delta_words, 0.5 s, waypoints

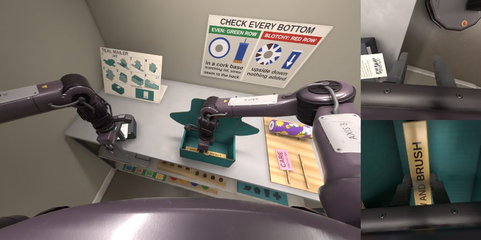R 108 669 277, -5 98 -20, 23 21 95, 29. L -251 536 253, 11 99 -10, 3 -11 -99, 41. Base. Head 0 54. Camera 707, 0 82 58, 100 0 0

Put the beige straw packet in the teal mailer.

R down 15 tipaway 0 open 8 L right 0 B500500500
